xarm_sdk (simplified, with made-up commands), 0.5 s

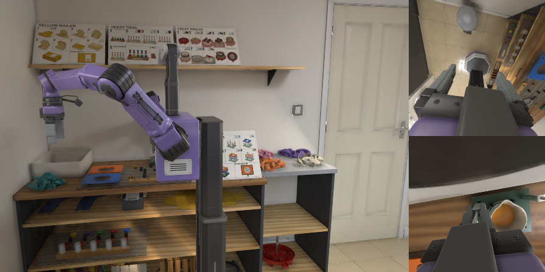R 129 -886 989, 0 -34 -94, -100 -1 0, 18. L 498 96 1208, 0 0 -100, 0 -100 0, 94. Base. Camera 148 1322 1417, -17 -97 -17, -98 18 0
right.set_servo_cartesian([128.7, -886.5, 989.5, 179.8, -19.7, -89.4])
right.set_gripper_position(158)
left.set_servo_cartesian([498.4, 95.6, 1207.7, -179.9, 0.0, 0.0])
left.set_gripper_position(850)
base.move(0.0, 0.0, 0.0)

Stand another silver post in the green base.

right.set_servo_cartesian([129.4, -885.1, 983.0, 179.9, -20.0, -89.4])
right.set_gripper_position(0)
left.set_servo_cartesian([498.7, 97.5, 1207.5, -180.0, 0.0, 0.0])
